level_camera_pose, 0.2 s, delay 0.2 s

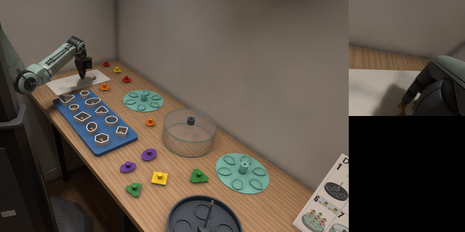R -459 752 1398, 0 100 2, -1 -2 100, 13, tips 20 33 149, 21 76 150, 8 53 77, -13 50 69. Base. Camera 812, 6 58 81, 99 -10 0
R385688599500600502499498600013t500500500i500500500m500500500r500500500 B500500500

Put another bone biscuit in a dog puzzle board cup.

R392682576500600501481499598000t500510498i501491498m500500499r500502499
